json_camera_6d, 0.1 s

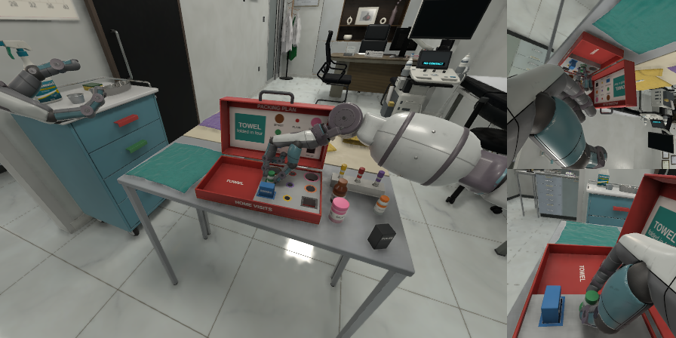R 57 15 616, -39 87 31, -79 -48 37, 8, tips 21 37 153, 24 75 155, 9 55 79. L -379 -196 445, 66 -63 40, -58 -77 -25, 52, tips 21 -22 153, 30 -94 155, 6 -94 154. Base. Head -6 36. Camera 440, 0 -81 -59
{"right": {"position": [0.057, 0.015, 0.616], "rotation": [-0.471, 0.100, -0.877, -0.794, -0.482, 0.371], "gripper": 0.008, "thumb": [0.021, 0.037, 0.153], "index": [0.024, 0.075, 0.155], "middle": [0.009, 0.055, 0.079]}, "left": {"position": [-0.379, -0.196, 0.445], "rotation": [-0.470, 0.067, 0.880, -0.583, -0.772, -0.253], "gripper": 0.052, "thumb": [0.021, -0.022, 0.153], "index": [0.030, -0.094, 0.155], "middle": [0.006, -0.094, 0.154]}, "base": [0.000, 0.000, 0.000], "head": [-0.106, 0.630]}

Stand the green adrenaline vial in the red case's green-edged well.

{"right": {"position": [0.056, 0.017, 0.617], "rotation": [-0.471, 0.102, -0.876, -0.794, -0.482, 0.371], "gripper": 0.000, "thumb": [0.022, 0.048, 0.150], "index": [0.025, 0.064, 0.152], "middle": [0.009, 0.055, 0.079]}, "left": {"position": [-0.379, -0.196, 0.445], "rotation": [-0.470, 0.067, 0.880, -0.583, -0.772, -0.253], "gripper": 0.052, "thumb": [0.022, -0.022, 0.153], "index": [0.030, -0.094, 0.155], "middle": [0.006, -0.094, 0.154]}, "base": [0.000, 0.000, 0.000], "head": [-0.106, 0.630]}
